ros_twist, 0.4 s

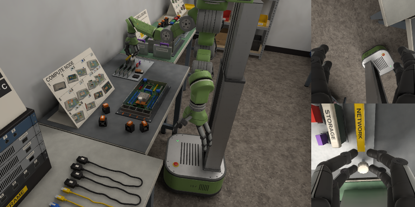R 572 -395 53, 0 0 -100, 97 -23 0, 15, tips 19 -17 146, 18 15 145, -18 19 147, -18 -20 147. L 115 606 180, 0 0 -100, 81 -58 0, 126, tips 18 74 147, 18 -74 147, -18 -74 147, -18 74 147. Base. Camera 197 1362 863, 8 -81 -58, -99 -13 4

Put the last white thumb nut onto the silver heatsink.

right_twist: {linear: {x: -0.001, y: 0.001, z: 0.046}, angular: {x: 0.00, y: 0.00, z: 0.00}}
right_gripper: {position: 0.020}
right_thumb: {thumb_x: 0.000, thumb_y: 0.000, thumb_z: 0.000}
right_index: {index_x: 0.000, index_y: 0.000, index_z: 0.000}
right_middle: {middle_x: 0.000, middle_y: 0.000, middle_z: 0.000}
right_ring: {ring_x: 0.000, ring_y: 0.000, ring_z: 0.000}
left_twist: {linear: {x: 0.000, y: 0.000, z: 0.000}, angular: {x: 0.00, y: 0.00, z: 0.00}}
left_gripper: {position: 0.126}
left_thumb: {thumb_x: 0.000, thumb_y: 0.000, thumb_z: 0.000}
left_index: {index_x: 0.000, index_y: 0.000, index_z: 0.000}
left_middle: {middle_x: 0.000, middle_y: 0.000, middle_z: 0.000}
left_ring: {ring_x: 0.000, ring_y: 0.000, ring_z: 0.000}
cmd_vel: {linear: {x: 0.000, y: 0.000}, angular: {z: 0.000}}
